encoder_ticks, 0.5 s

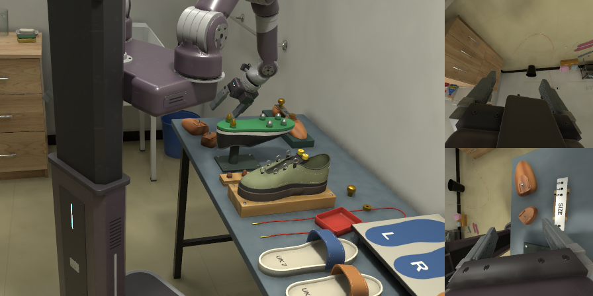R joints -9 41 48 73 -123 -41 -110, 390 -11 951, -20 53 -82, 88 -27 -39, 94. L joints 71 25 85 73 -133 43 3, 59 522 906, -34 56 -76, -87 -50 2, 94. Torso joints 871. Base. Camera -788 -990 1563, 69 57 -44, 67 -74 10
1946,2510,2597,2882,647,1577,795,94,2851,2337,3020,2880,536,2541,2080,94,871,0,0,2048

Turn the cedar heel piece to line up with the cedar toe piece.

1889,2561,2693,2734,694,1646,389,94,2851,2336,3020,2880,536,2541,2081,94,871,0,0,2048
